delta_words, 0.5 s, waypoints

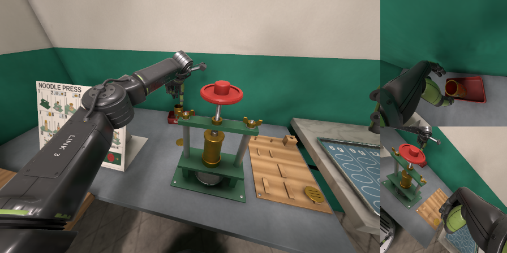R 254 105 136, -1 100 0, -3 0 100, 0, tips 21 44 80, 18 48 125, 6 44 75, -10 40 66, -22 38 60. L -62 308 623, -1 100 1, 43 1 -90, 67, tips 15 -6 125, 24 -87 126, 6 -88 126, -10 -40 65, -22 -40 58. Base. Head 10 38. Camera 1206, 0 62 79, 100 0 0

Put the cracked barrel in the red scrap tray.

R left 1t500500500i500501501m500500500r500500500l500500500 L left 5 up 76 near 67 tipnear 1 cw 17 open 1t500500500i500499500m500500500r500500501l501500501 E499500
